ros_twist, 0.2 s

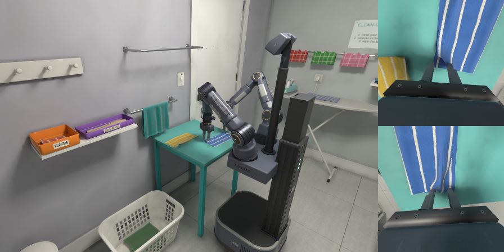R 421 -191 33, -1 0 -100, 100 -5 -1, 33. L 461 32 32, 0 1 -100, -100 5 0, 34. Base. Camera -467 1231 796, 62 -67 -40, -73 -68 1

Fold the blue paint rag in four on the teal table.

right_twist: {linear: {x: 0.022, y: -0.001, z: 0.005}, angular: {x: 0.00, y: 0.00, z: 0.00}}
right_gripper: {position: 0.047}
left_twist: {linear: {x: 0.019, y: -0.001, z: 0.005}, angular: {x: -0.01, y: -0.02, z: 0.00}}
left_gripper: {position: 0.046}
cmd_vel: {linear: {x: 0.000, y: 0.000}, angular: {z: 0.00}}
